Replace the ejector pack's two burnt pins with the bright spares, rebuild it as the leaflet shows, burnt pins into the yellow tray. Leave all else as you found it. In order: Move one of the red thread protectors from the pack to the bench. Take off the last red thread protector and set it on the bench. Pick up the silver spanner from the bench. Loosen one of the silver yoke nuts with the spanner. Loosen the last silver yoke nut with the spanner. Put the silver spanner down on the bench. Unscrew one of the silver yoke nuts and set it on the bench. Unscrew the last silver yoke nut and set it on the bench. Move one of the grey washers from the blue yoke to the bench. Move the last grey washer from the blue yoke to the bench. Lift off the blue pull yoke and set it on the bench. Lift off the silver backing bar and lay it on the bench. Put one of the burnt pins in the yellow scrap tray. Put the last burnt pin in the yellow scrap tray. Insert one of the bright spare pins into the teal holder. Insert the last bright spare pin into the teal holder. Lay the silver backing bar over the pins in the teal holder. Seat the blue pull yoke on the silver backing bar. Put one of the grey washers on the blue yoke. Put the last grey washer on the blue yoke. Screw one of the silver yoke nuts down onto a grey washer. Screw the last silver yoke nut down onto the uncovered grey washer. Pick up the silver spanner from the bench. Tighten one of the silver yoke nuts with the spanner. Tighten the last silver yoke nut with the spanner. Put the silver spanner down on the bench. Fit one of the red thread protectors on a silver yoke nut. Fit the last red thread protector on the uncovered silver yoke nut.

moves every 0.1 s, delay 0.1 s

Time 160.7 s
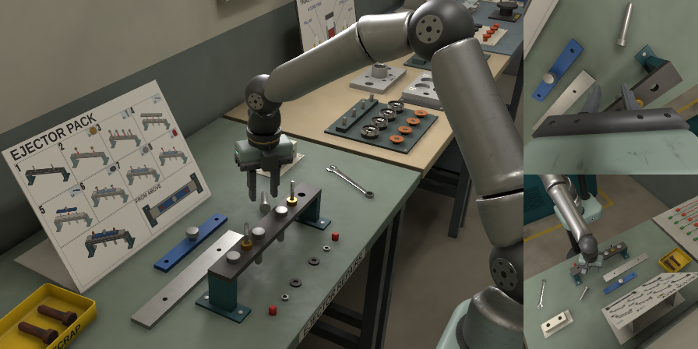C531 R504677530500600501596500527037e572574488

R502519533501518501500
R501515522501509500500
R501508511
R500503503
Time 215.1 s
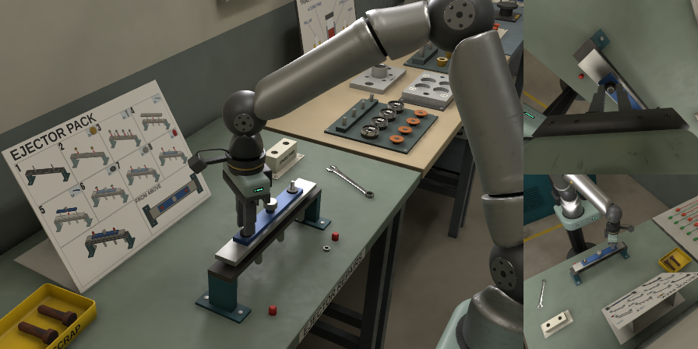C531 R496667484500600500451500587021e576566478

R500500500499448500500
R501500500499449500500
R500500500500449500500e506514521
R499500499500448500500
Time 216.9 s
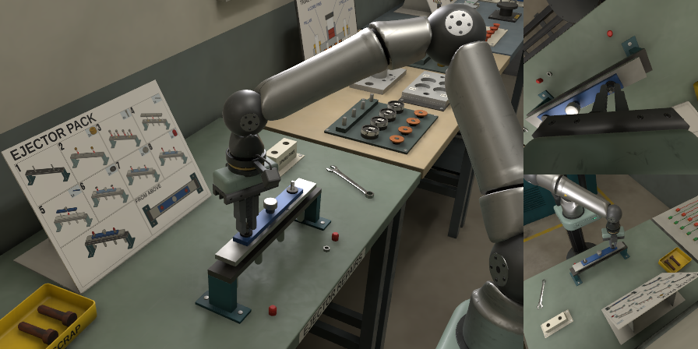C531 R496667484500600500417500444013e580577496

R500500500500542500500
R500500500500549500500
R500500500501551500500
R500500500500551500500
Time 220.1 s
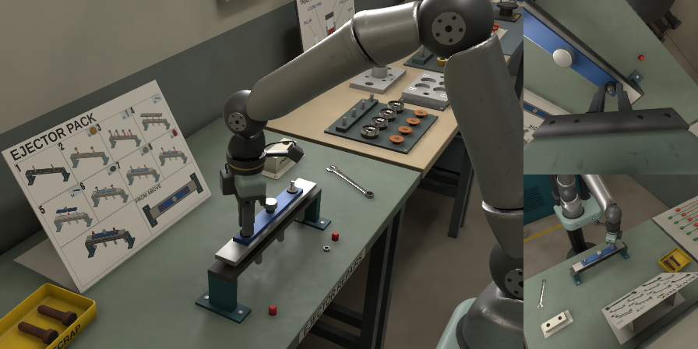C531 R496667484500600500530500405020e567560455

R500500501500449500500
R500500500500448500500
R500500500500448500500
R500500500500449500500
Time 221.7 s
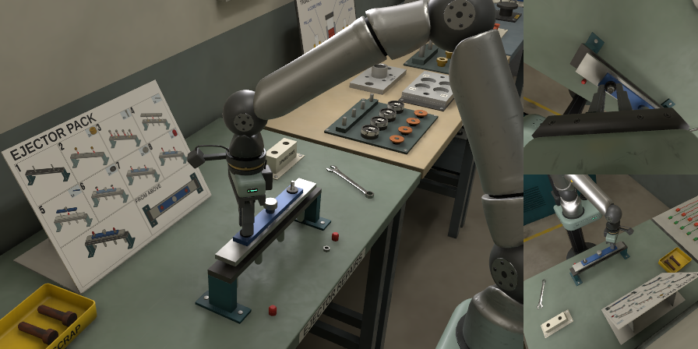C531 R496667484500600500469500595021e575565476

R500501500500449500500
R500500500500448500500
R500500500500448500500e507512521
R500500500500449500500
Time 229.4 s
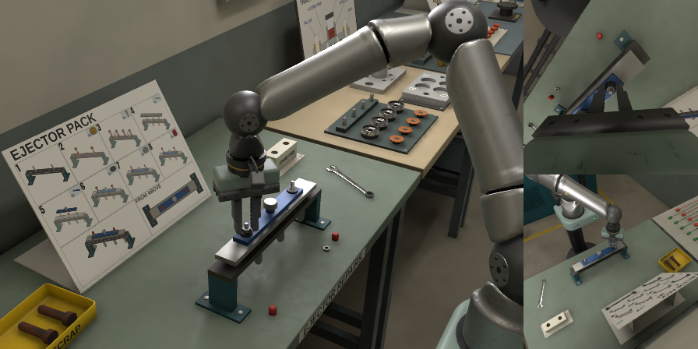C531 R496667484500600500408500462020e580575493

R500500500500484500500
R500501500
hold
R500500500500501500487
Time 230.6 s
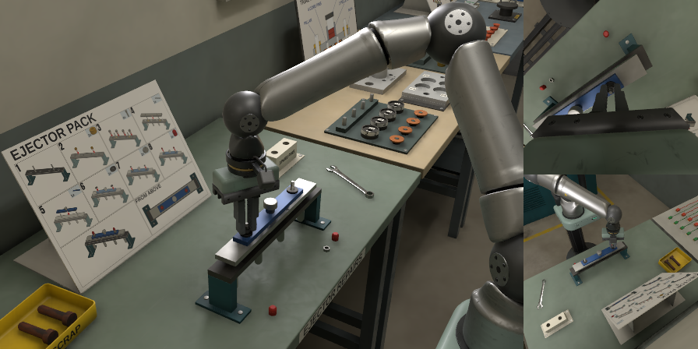C531 R496667484500600500409500459012e580577495

R500500500500548500500e496487483
R500500500500551500500
R500500500500552500500
R500500500501552500500
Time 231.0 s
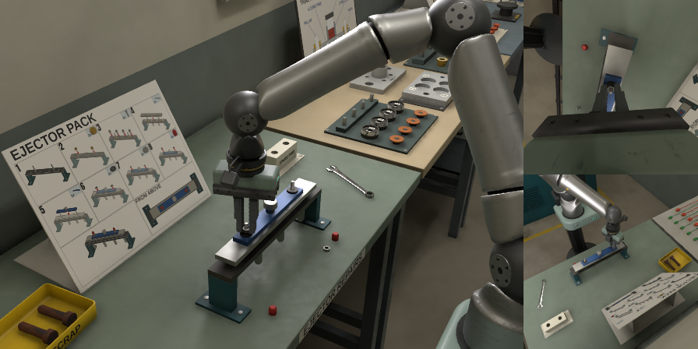C531 R496667484500600499405500531012e578571487

R500500500501551500500
R500500500500551500500e495492484
R500500500500551500500
R500500500500552500500
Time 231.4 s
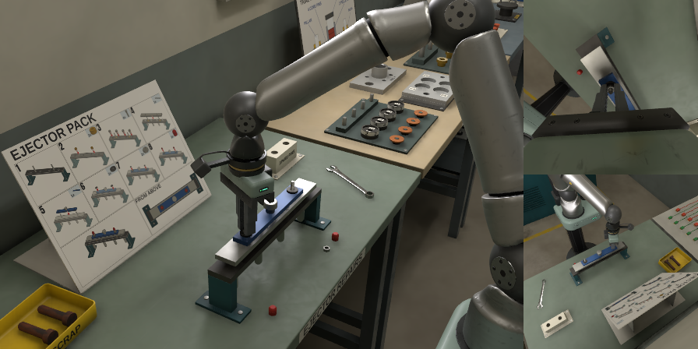C531 R496667484500600500455500589012e576566478

R500500500500552500500
R500500500500551500500
R500500500500551500500e495497488
R500500500500552500500
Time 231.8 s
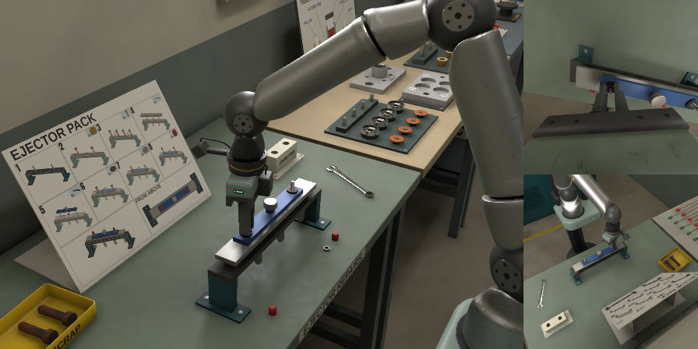C531 R496667484500600500532500595012e573563471

R500500500500552500500
R500500500500551500500
R500500500500551500500
R500500500500552499500
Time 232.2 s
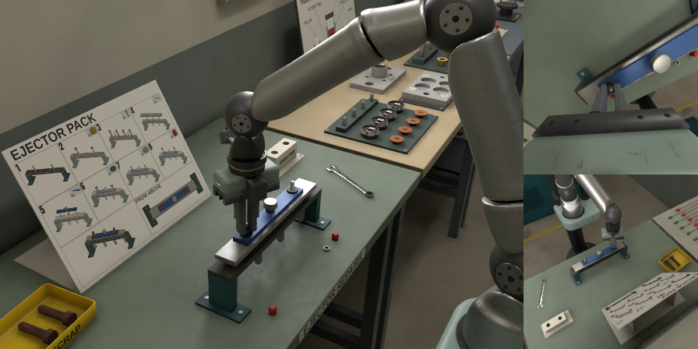C531 R496668484500600500590500544012e571562465

R500500501500552500500e496499493
R500499501500551500500
R500499501500551500500
R500499500501551500500
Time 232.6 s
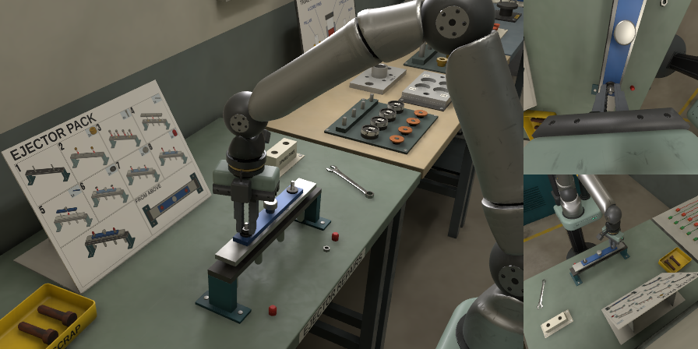C531 R496668484500600499594500466012e569561461

R500499500501551500500
R500499500500552500500
R500499500500550500500
R500499500500541500500
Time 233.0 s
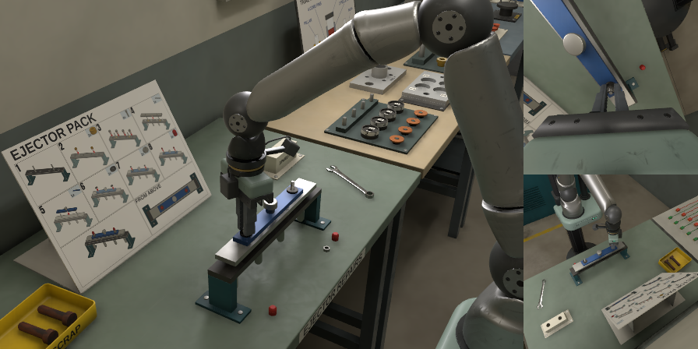C531 R496668484500600500542500409012e567560456

R500499500500529500510
R500499500500515500508
hold
hold
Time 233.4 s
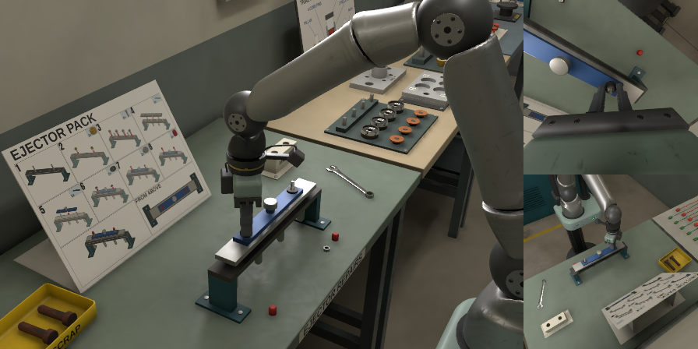C531 R496667484500600500507500400020e566560454

R500501500500497500500
R500501500500485500500e502500506
R500500500500470500500
R501500501500458500500
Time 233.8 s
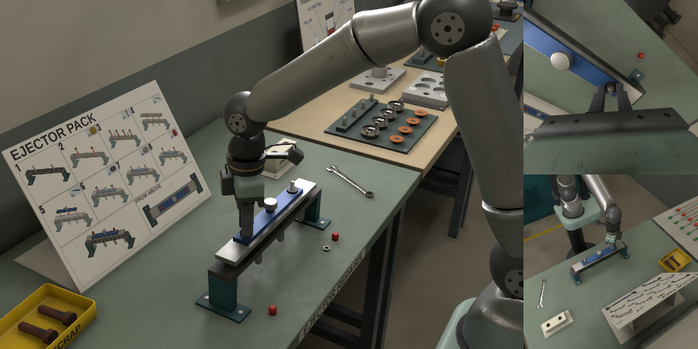C531 R496668484500600500523500403020e566560455

R500500500500451500500
R500500500500449500500
R500500500500449500500
R500500500500448500500e505502511
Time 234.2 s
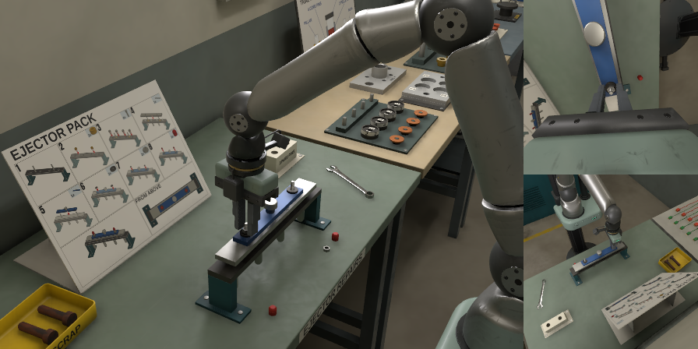C531 R496667484500600500583500444020e568560458

R500500500500448500500
R500500500500449500500
R500500499500449500500
R500500500500448499500
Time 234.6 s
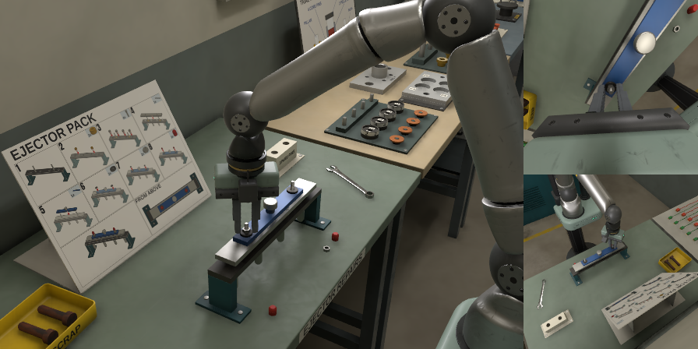C531 R496667484500600500598500520020e570561462

R500500500500448499500e505504514
R500500500500448500500
R501501501499449500500
R500500500499449500500
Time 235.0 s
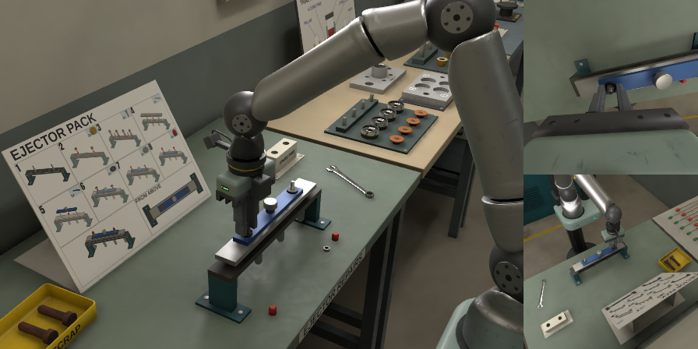C531 R496667484500600500554500584020e572562468

R499500500500449500500
R500500500500448500500e505505516
R500500500500448500500
R500501500500449500500
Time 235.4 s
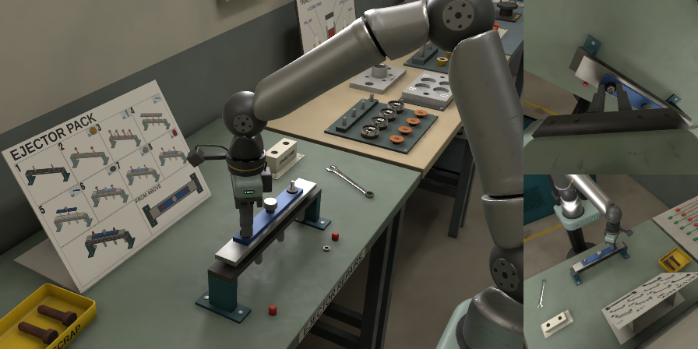C531 R496667484500600500478500598020e574564474

R500501499500449500500e506509518
R500500500500448500500
R501500501500449500500
R500500500500449500500
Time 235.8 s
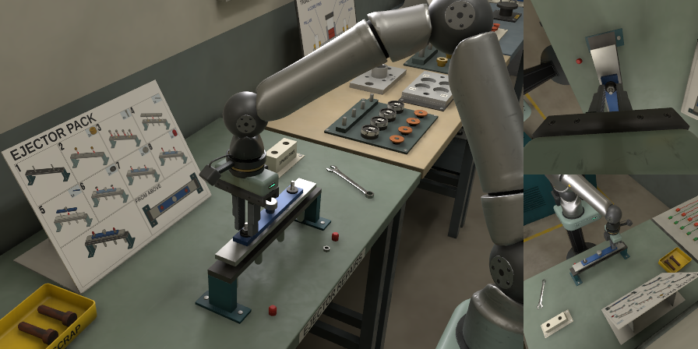C531 R496667484500600500415500553020e577568482

R500500500500448500500e506514522
R500500500500448500500
R500500500500451500500
R499500500500460500500
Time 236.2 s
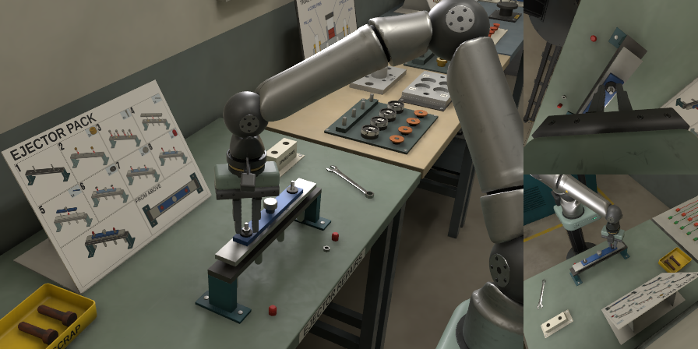C531 R496667484500600500403500477020e579573490

R500501500500471500500
R500501500500484500500
R500500500
hold
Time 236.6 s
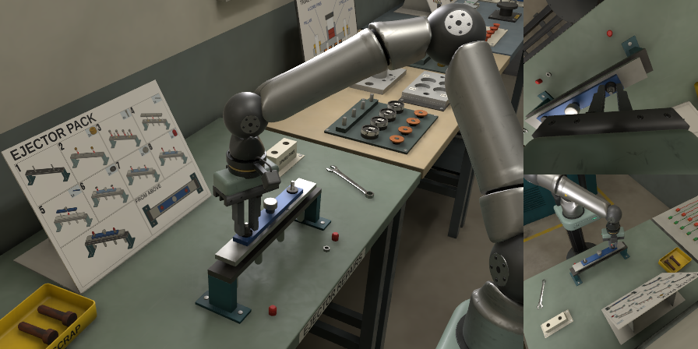C531 R496668484500600500418500443020e580577495

R500500500500501500487
hold
hold
hold
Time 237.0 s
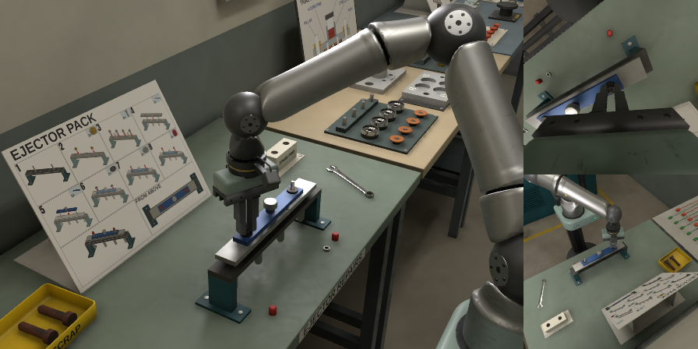C531 R496667484500600500417500444013e580577495

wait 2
R500500500500515500500
R500500500500531500500e498492491
R500500500500542500500
R500500500500548500500
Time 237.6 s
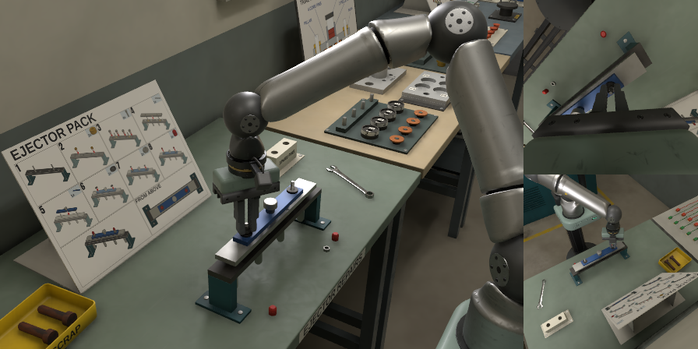C531 R496667484500600500406500465013e580575493

R500500500500550500500
R500500500500551500500
R500500500500551500500
R500500500500551500500e494491483
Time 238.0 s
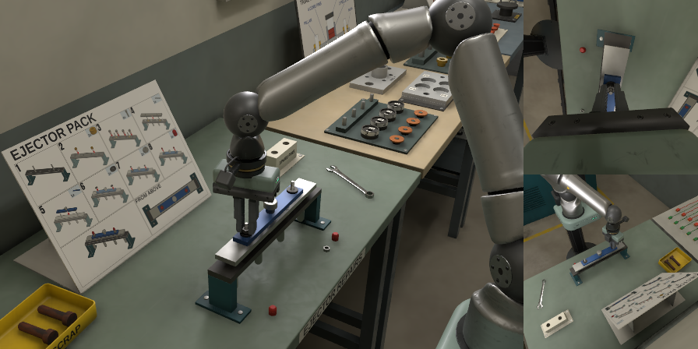C531 R496668484500600500408500539013e577569484

R500500500500551499500
R500500500500551499500
R500500500501551500500
R500500500501551500500
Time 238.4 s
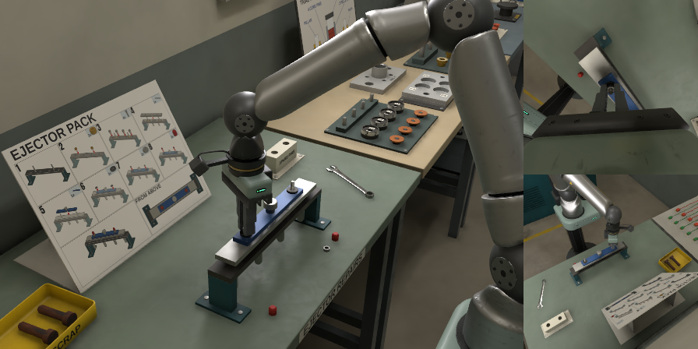C531 R496668484500600500462500593013e575565476

R500500500500551500500e496496487
R500500500500550500500
R500500500500550500500
R500500500500551500500
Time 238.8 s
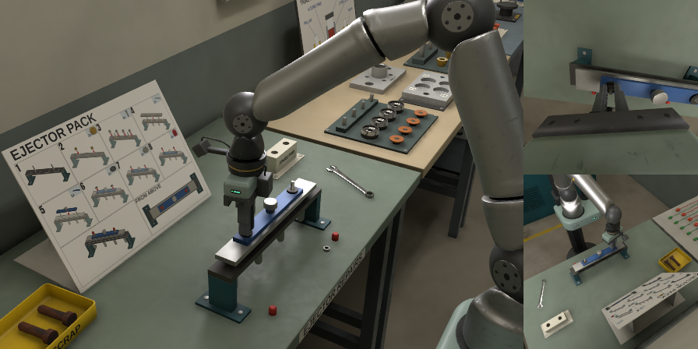C531 R496668484500600500539500592012e572563470

R500500500500551500500
R500500500500551500500
R500500500500551500500e496498492
R500500500500551500500
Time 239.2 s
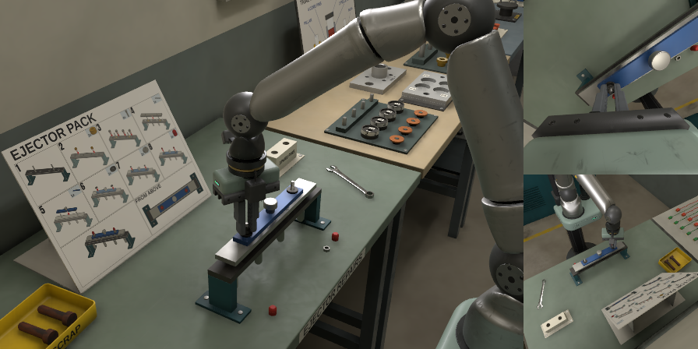C531 R496668484500600500593500538012e570561464

R500500500500551500500
R500500500500551500500
R500500500500551499500
R500500500500549499500
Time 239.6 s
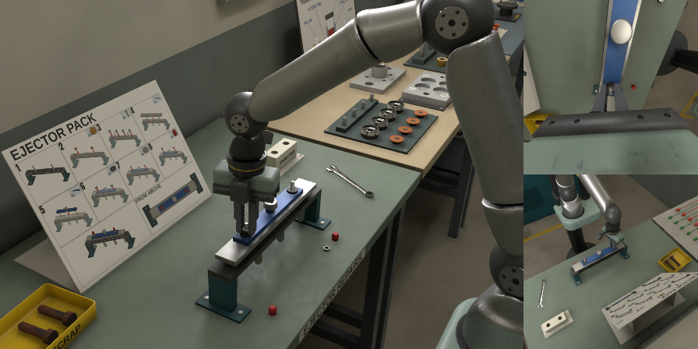C531 R496668484500600500592500462012e568561460

R500500500501540500500
R500500500501529500500
R500500500500516500500
hold
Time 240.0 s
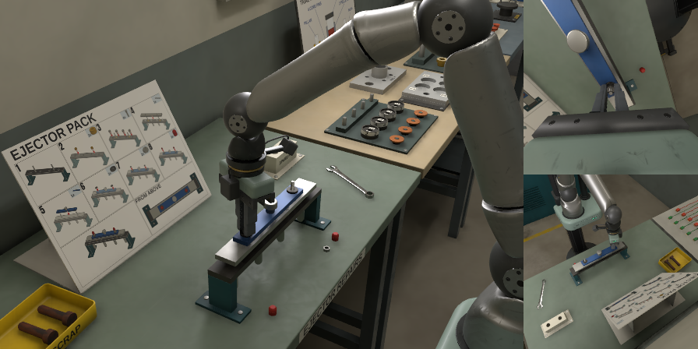C531 R496668484500600500554500416013e567560456

hold
R500500500500513500500e501500501
R500500500500525500500
R500500500500527500500
